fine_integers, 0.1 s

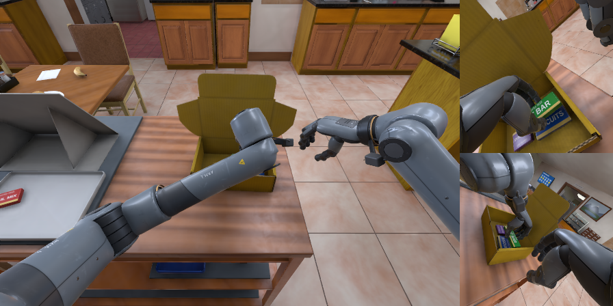R 531 -222 1009, 19 17 -97, 74 62 26, 29, tips 16 24 124, 26 70 124, 6 70 125, -15 70 121. L 587 -69 928, -1 0 -100, -100 7 1, 31, tips 17 -23 123, 26 -71 124, 6 -70 124, -15 -69 121. Base. Head 0 45. Camera 131 -1 1399, 71 0 -71, 0 -100 0
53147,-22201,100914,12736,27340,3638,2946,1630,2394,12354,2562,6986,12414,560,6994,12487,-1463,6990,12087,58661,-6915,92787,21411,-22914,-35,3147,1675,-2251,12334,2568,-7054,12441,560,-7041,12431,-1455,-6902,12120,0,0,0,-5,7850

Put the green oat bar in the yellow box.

53169,-22161,100915,12736,27343,3638,2928,1642,2406,12353,2560,6990,12412,560,6976,12480,-1446,6995,12083,58696,-6772,89787,21403,-22899,66,1633,1767,-3025,12184,2574,-6634,12370,560,-6911,12403,-1452,-6764,12093,4,1,-1,-7,7848
